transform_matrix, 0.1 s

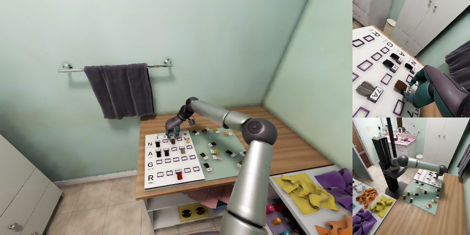R 608 127 53, 0 0 -100, -8 100 0, 9, tips 15 30 124, 15 62 125, 6 45 63, -10 43 56, -22 41 51. Base. Camera 29 147 639, 79 -6 -61, -7 -100 0
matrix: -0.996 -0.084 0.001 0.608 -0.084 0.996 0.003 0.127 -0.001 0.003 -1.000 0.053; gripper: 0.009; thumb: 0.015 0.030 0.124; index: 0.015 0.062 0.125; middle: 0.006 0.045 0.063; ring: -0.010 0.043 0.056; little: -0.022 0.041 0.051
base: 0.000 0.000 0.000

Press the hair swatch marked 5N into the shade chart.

matrix: -0.996 -0.084 -0.001 0.608 -0.084 0.996 -0.004 0.127 0.001 -0.004 -1.000 0.043; gripper: 0.000; thumb: 0.017 0.045 0.119; index: 0.018 0.048 0.120; little: -0.021 0.041 0.051
